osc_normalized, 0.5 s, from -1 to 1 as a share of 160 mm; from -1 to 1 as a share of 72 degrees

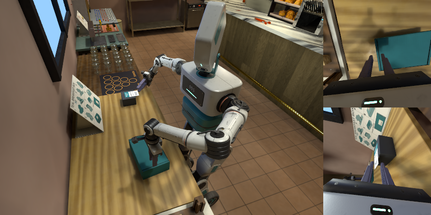R 248 -613 82, 81 56 -18, -15 -10 -98, 26. L 451 144 140, 0 0 -100, -3 -100 0, 31. Base. Camera 681 703 1008, -34 -69 -64, -90 44 0

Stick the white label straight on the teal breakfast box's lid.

[0.094, 0.070, 0.035, 0.007, -0.008, 0.000, 0.69, 0.000, 0.000, 0.000, 0.000, 0.000, 0.000, 0.51, 0.000, 0.000, 0.000]
